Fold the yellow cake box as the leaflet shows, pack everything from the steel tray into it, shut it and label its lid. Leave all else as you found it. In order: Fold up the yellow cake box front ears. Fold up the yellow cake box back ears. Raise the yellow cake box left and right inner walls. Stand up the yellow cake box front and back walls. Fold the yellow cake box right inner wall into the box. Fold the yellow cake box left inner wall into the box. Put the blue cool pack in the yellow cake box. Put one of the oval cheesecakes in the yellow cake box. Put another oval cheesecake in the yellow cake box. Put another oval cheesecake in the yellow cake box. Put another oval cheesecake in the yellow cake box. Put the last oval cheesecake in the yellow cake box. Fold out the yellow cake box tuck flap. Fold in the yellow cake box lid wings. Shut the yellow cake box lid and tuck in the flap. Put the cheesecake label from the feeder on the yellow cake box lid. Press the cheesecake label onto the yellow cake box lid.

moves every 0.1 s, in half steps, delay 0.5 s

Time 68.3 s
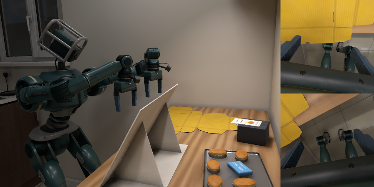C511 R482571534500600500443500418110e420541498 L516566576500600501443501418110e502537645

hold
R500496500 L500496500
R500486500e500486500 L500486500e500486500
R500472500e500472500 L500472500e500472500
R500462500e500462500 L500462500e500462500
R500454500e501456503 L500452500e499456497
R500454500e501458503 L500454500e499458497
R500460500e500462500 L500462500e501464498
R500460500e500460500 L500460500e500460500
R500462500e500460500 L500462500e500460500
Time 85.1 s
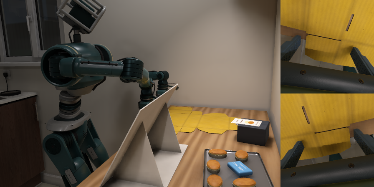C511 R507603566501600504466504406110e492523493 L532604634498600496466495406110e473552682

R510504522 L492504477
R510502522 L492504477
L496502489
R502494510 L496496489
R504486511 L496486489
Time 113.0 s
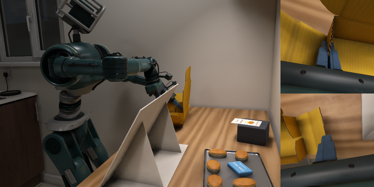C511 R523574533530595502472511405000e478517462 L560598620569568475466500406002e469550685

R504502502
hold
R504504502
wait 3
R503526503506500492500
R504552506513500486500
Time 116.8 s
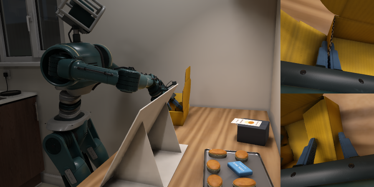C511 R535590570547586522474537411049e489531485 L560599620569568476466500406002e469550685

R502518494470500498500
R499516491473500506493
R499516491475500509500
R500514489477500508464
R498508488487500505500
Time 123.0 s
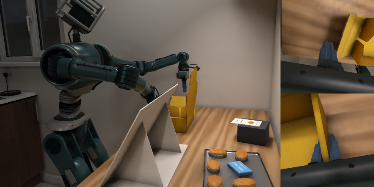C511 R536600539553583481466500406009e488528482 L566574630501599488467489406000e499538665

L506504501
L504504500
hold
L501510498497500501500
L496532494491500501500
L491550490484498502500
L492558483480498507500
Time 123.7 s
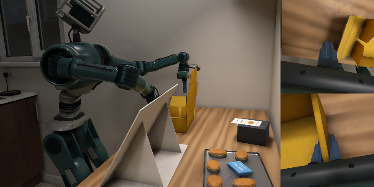C511 R536600539553583481466500406009e488528482 L567575630502599488467489406000e499538664

L494552478477500508500
L493530471474500510500
L492510468469500511514
L491504470467500512509
L492504473467500512516
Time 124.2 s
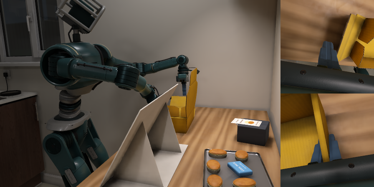C511 R536600539553583481466500406009e488528482 L565581629501598482467483407000e497542666

L492506473467502512500
L492510468468502513517
L488514462473502512500
L491506466477500508516
L489504460482498505500e494514499
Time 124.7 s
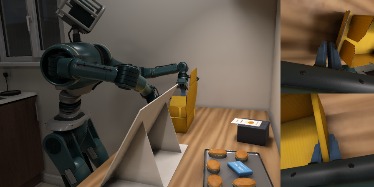C511 R536600539553583481466500406009e488528482 L562587621493590456470456415009e495547664

L486502451485498504516
L483500443488498502500
L482496436492496499506
L480496435495494496500
L484496441501492494500
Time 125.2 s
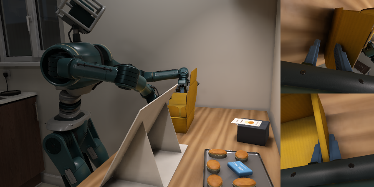C511 R536600539553583481466500406010e488528482 L559588613484573434475432431036e494552661

L492504462512492488500
L501514483521492481500
L505516493525490478500
L506516496524490480496
L508516497524490480500
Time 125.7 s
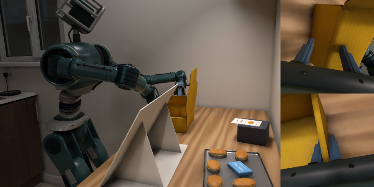C511 R536600539553583481466500406009e488528482 L554587598487566426477426437056e491558661

L507516499525490478494
L509516499525492478500
L509518499523492477500
L509520499522492475500
L506522501522494475496
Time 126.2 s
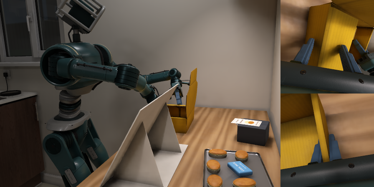C511 R536600539553583481466500406009e488528482 L553588592506579439472442423057e487558665

L508520501522494475500
L508520501522494475496
L507522503522496475497
L507522503521498476500
L508520506522500484500
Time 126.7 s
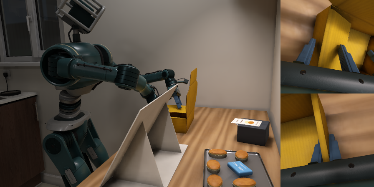C511 R536600539553583481466500406009e488528482 L554591591529586458468467411051e486558667

L507518509524500489491
L508518512525500491500
L508516512522500494460
L509508515514498497464
L509504515506498501500
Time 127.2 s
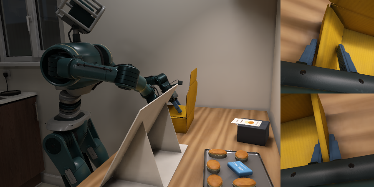C511 R536601539552583481466500406009e488528482 L555595591552582476467493406045e484561666

hold
L505510509503498503500
L502510501491498507500
L503510499483498508500e494496515
L504510502491496505500
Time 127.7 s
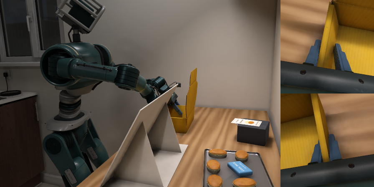C511 R536601539553583481466500406009e488528482 L556597593558581489466512407027e486561663

hold
hold
L504522502501500503508
L504536502
L504548502
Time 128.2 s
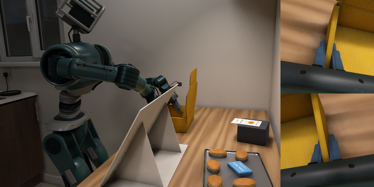C511 R536601539552583481466500406009e488528482 L556597595555581480465501406009e484560667

L504546502
L504540502
hold
hold
hold
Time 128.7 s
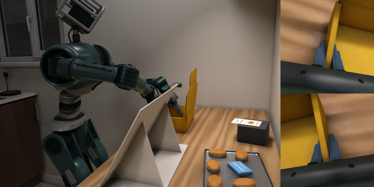C511 R536601539552583481466500406009e488528482 L556600595555581481466501406010e484560667

R502528501500498496516 L506534502498498499516
Re501508507
R503528499497500497500
hold
R503526499
hold
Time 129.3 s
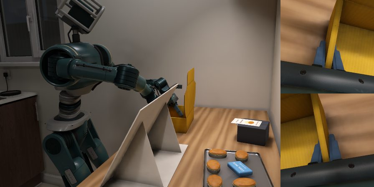C511 R536601539553583481466500406009e488528482 L556601595554582481466501406010e484561666

R497506501 L501512503
R489472504 L491478505
R481436509 L482440507
R477410512e501448492 L477412508
R479412504500500496500e498448488 L479418513
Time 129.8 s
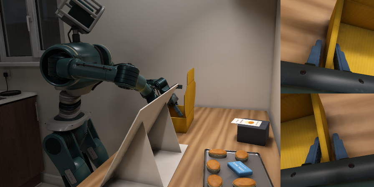C511 R536601540552584482467500406025e489527482 L556601595553583481467500406026e484561666

R490418493e494452484 L491432520e500484511
R491424481e487454475 L497452518e501472518
R485428469 L499478508e503476514
R480432461
R479434458
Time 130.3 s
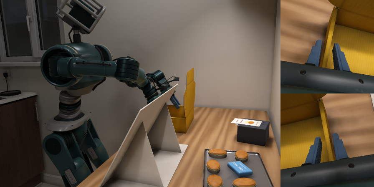C511 R531586541554582481467500406025e489521481 L552588597554582481467500406026e484557670

R480436456
R479436454
R483452464
R492478483
hold
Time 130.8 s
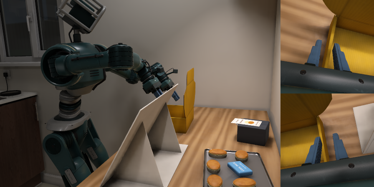C511 R527566533554582481467500406025e484509472 L551579600554582481467500406026e484552673

hold
hold
hold
hold
R498502499 L496500500
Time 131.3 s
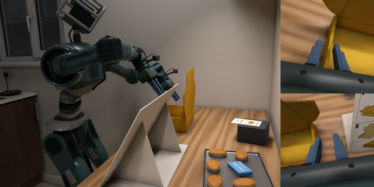C511 R523554525554582481467500406025e476502462 L551579600554582481467500406026e484552673

L496498500
hold
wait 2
R500498500e498490499 L500498500
R500486500e497480501 L500488500e499486502
R500470500e500468500 L500472500e499470502
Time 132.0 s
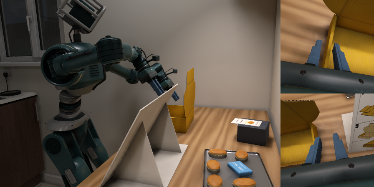C511 R523554525554582481467500406025e476502462 L550579600554582481467500406026e484552673

R500458500e500458500 L499458502e499458502
R500454500e500456500 L500454500e500456500
R500456500e500456500 L500456500e500458500
R500466500e500462500 L500466500e497462501
R500482500e500480500 L500484500e497478501
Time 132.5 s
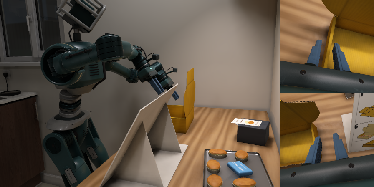C511 R523552525554582481467500406025e476500462 L550577600554582481467500406026e484551673

hold
L500500500
hold
hold
L500500500
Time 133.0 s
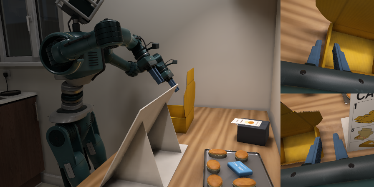C511 R523540525554582481467500406025e476488462 L550566600554582481467500406026e484539673

hold
B499500502
B499499504
B499498507
B500498509
B499498510
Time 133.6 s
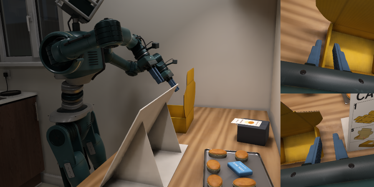C511 R523540525554582481467500406025e476488462 L550566600554582481467500406026e484539673

B499497511
B499496513
B499496514
B498496515
B498496516
